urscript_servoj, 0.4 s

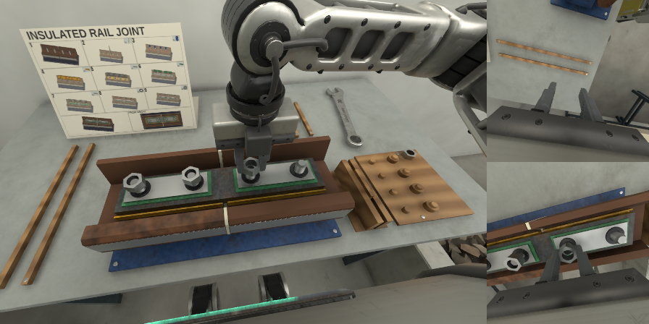R joints 92 27 -81 123 -84 97 97, 312 -53 172, 0 0 -100, 0 -100 0, 29. L joints 116 94 -93 114 -82 112 -68, 301 440 231, -1 0 -100, -100 0 1, 44. Torso joints 379. Base. Head -8 53. Camera 114 -10 444, 60 -8 -79, -14 -99 0
servoj([1.5994, 0.4670, -1.4218, 2.1437, -1.4645, 1.6941, 1.6889]) # right
rq_move(187) # right
servoj([2.0329, 1.6474, -1.6275, 1.9978, -1.4243, 1.9567, -1.1918]) # left
rq_move(153) # left
set_torso([0.379])
set_base([0.000, 0.000, 0.0000])
set_head([-0.1399, 0.9188])

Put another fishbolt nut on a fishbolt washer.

servoj([1.5809, 0.4689, -1.4384, 2.1477, -1.4907, 1.6802, 1.6955]) # right
rq_move(157) # right
servoj([2.0330, 1.6465, -1.6278, 1.9974, -1.4244, 1.9564, -1.1914]) # left
set_base([0.000, 0.000, 0.0001])
